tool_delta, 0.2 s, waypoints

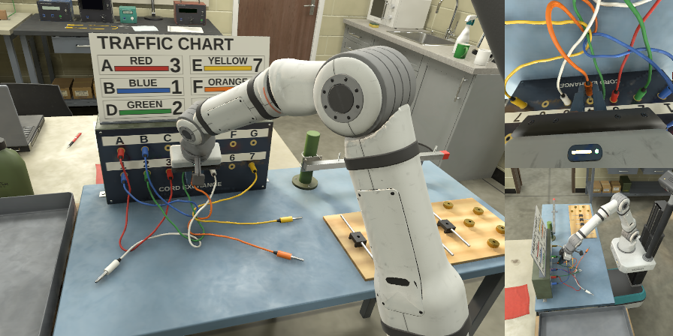R -111 504 763, -12 89 44, -96 1 -27, 13. Base. Camera 1464, 4 52 85, 100 -8 0

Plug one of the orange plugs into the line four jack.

R494501503500500500487 B500500500
